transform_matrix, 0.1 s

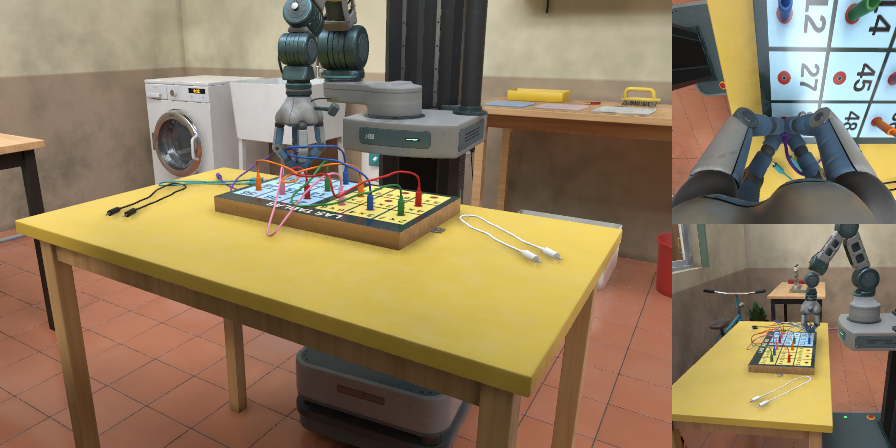R 297 -140 65, 1 0 -100, 63 -78 1, 5, tips 0 -8 152, 9 0 153, 0 16 155, -14 0 155. Base. Camera 1447 556 349, -84 -44 -31, -46 89 -1
matrix: 0.776 0.631 0.006 0.297 0.631 -0.776 -0.004 -0.140 0.002 0.007 -1.000 0.065; gripper: 0.005; thumb: 0.000 -0.008 0.152; index: 0.009 0.000 0.153; middle: 0.000 0.016 0.155; ring: -0.014 0.000 0.155
base: 0.000 0.000 0.000

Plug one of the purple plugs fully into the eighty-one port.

matrix: 0.776 0.630 0.005 0.296 0.630 -0.776 -0.003 -0.141 0.002 0.005 -1.000 0.061; gripper: 0.000; thumb: 0.000 0.008 0.141; index: -0.021 0.000 0.129; middle: 0.000 -0.021 0.127; ring: 0.023 0.000 0.127
